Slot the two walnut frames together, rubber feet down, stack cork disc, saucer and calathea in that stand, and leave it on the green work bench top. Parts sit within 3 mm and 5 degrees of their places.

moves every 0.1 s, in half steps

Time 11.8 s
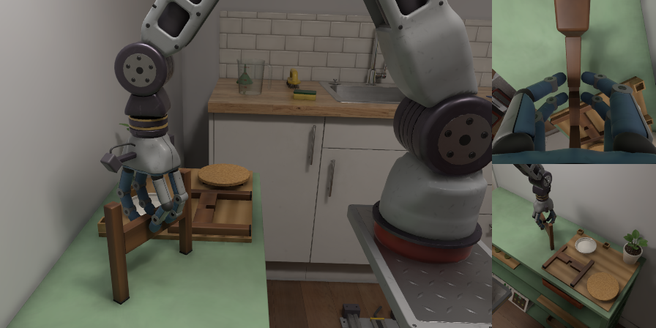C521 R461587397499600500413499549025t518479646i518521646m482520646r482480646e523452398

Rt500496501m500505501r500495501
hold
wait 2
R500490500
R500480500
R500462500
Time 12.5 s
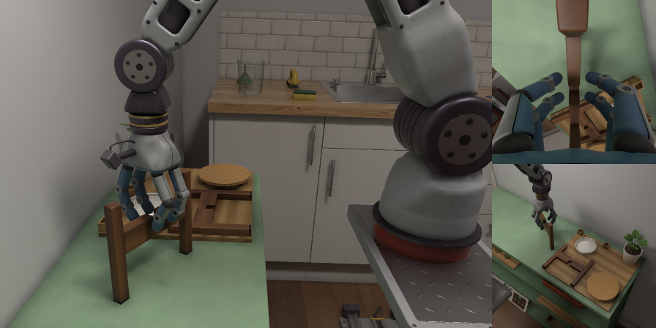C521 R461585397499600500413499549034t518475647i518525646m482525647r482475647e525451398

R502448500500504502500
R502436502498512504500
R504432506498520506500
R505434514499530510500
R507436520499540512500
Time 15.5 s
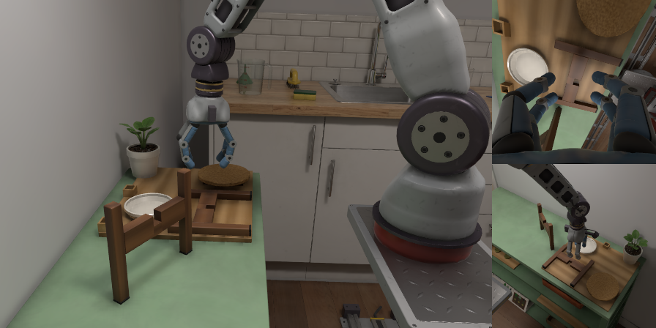C521 R478584459496600502597504523055t518464647i518535647m482536647r482464647e534450426

R503558516496542494500
R503546510496532494500
R500530504498522496500
R500514502
R500504500
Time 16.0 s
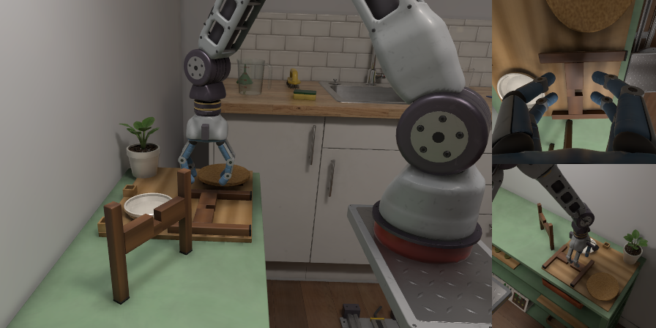C521 R478594462500600500600500498055t518464647i518535647m482536647r482464647e527456431

R502500500500500500500
hold
R500500500
R500504500
R500514500
R500530500
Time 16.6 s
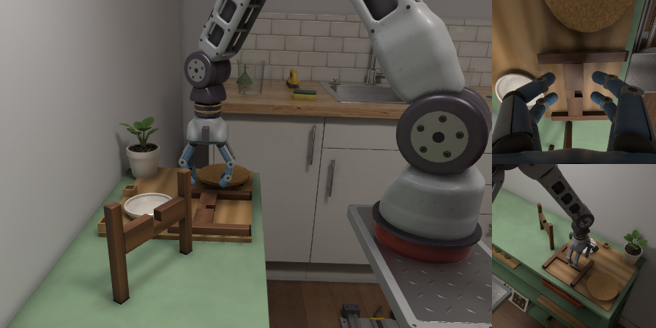C521 R479596462500600500600500498055t518464647i518535647m482536647r482464647e526456432

R500546502
R502554502
R502552500
R500540500
R498526500
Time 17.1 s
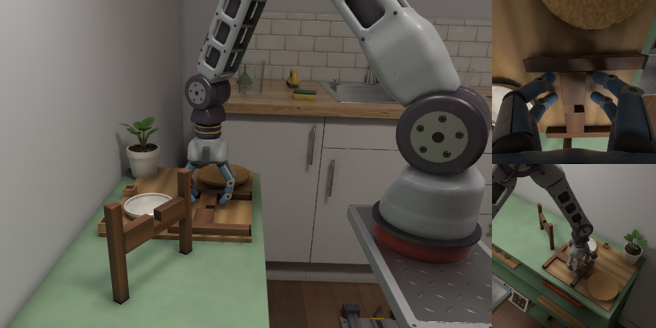C521 R479608462500600500600500498055t518464647i518535647m482536647r482464647e520463436

R500514500
hold
R500500500
hold
Rt500504500i500496500m500496500r500504500
Rt500505500i500495500m500495500r500505500
Rt500505500i500495500m500495500r500505500
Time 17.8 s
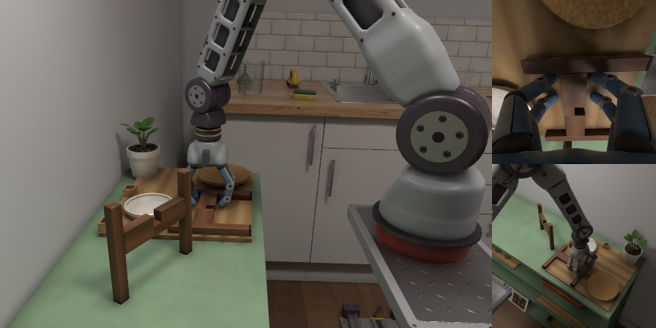C521 R479609462500600500600500498050t518467647i518533647m482533647r482466647e519464437

Rt500505500i500495500m500494500r500505500
Rt500505500i500494500m500494500r500505500
Rt500505500i500494500m500494500r500505500
Rt500505500i500494500m500494500r500505500
Rt500501500i500498500m500499500r500505500
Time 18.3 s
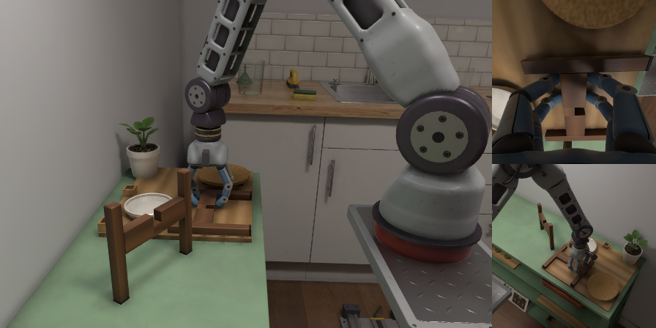C521 R479609462500600500600500498037t518473647i518526647m482527647r482473647e519464437

Rt500507498i500490497m500490497r500509498
Rt500521492i500470488m500470488r500529489
Rt500533484i500454474m500454474r500544475
Rt500537481i500451469m500450469r500549470
Ri500451470m500451470
Rt500535482r500547472
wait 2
R500490500
R500480500
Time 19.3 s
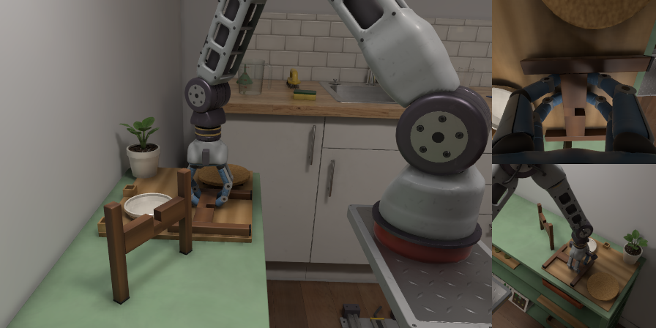C521 R479608462500600500600500498033t519476646i518524646m482525646r482476646e519463437

R500458500498498502500
R500438498496494502500
R500412498492490506500
R500398496489486511500
R498388492485482517500
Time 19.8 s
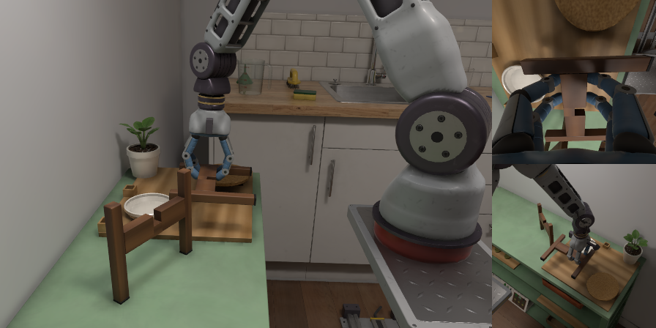C521 R479589461494600494600506506033t519476646i518524646m482525646r482476646e530454431

R495386486483478521500
R493386480481476525500
R491390475482472527500
R484396465482470529500
R482404459484468531500
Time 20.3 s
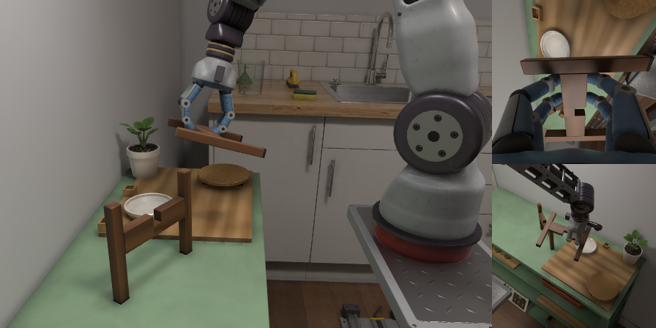C521 R475561454476594477592530526033t519476646i518524646m482525646r482476646e548444423

R479414451484468531500
R477422447484466531500
R473432443484466531500
R473440441484466533500
R470450440484466533500
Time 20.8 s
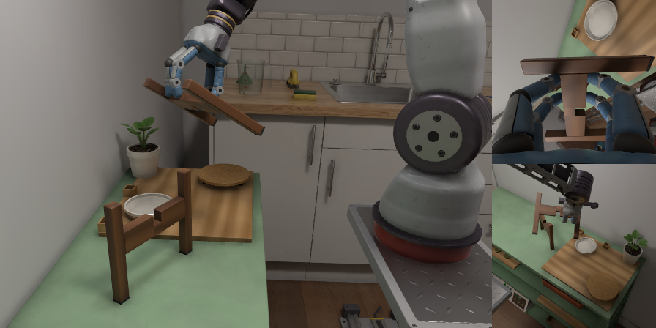C521 R469543440461581456569557544033t519476646i518524646m482525646r482476646e555441417

R470454438482466531500
R468464434482466531500
R468472432482468531500
R468484432480468531500
R466496432476470529500
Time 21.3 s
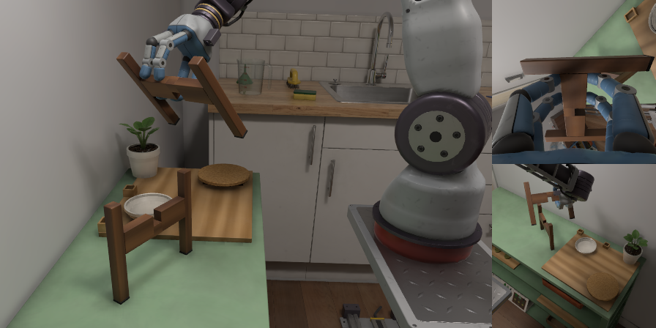C521 R460535422458562433537579549033t519476646i518524646m482525646r482476646e552442418

R466518434472472528500
R468538440467476526500
R473562449463482522500
R480580459461490520500
R486598471459498520500
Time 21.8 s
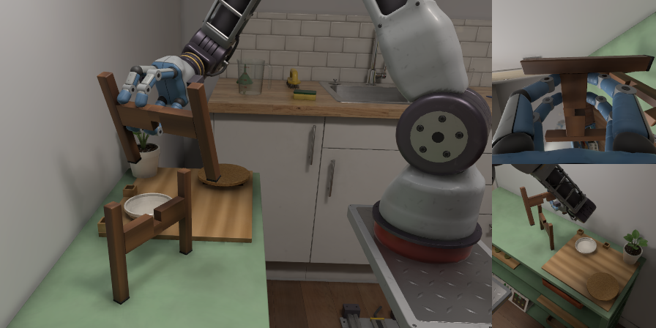C521 R454547408460530413513595527033t519476646i518525646m482525646r482476646e532452429

R491606480459506520500
R495608490463512518500
R498602494471514516500
R500590498479512511500
R500574500486508507500
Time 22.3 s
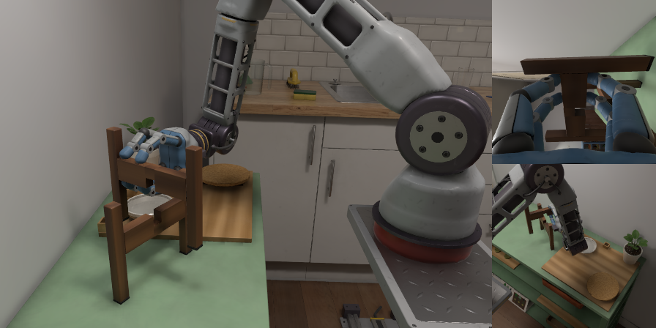C521 R453571406450501413500600501033t519476646i518525646m482525646r482476646e508478445

R500552500
R500532500
R500514498
hold
hold
hold
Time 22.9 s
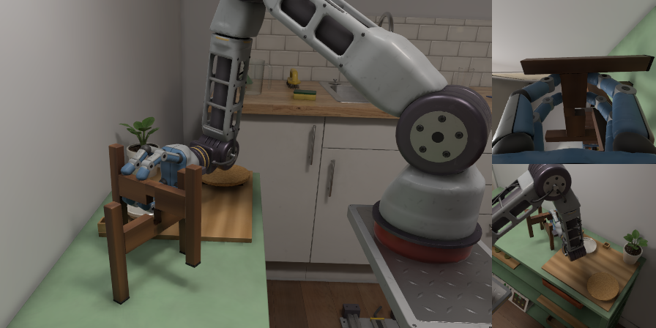C521 R453577406449500414500600500033t519476646i518525646m482525646r482476646e503485448

R500500500500500498500
R500504498
R498506494502500496500
R498510494
R500510498
R500514502
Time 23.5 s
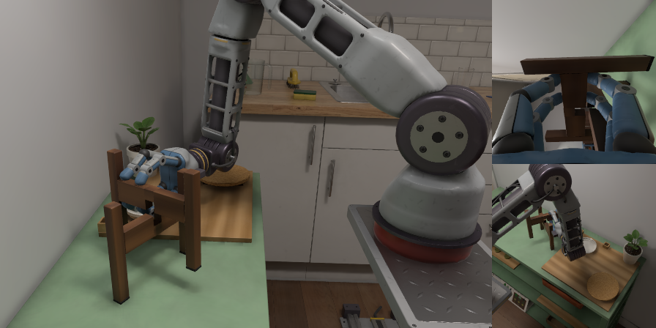C521 R452580405449501414502600501033t519476646i518525646m482525646r482476646e503486447

R500512502
R500512500
R500510500
R500512500
R500512500
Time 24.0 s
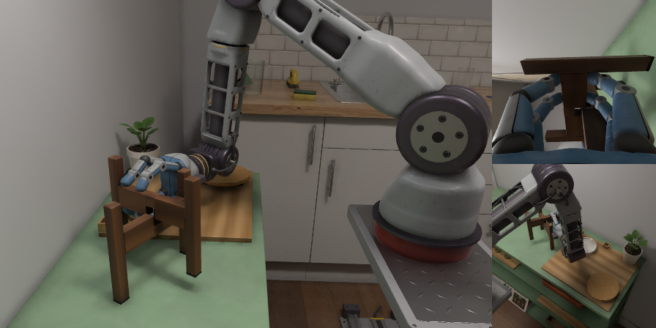C521 R452583405449501414502600501033t519476646i518525646m482525646r482476646e501489448

R500512500
R500512500
R500512500
R500508500
R500504500
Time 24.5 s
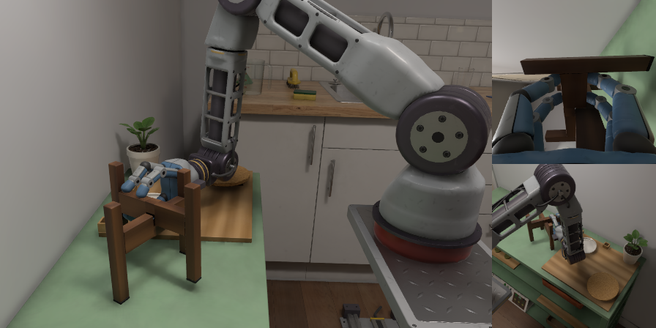C521 R452585405449501414502600501033t519476646i518525646m482525646r482476646e500491449

R500502500
R500502498
hold
R498502498
R498504500
R500508500
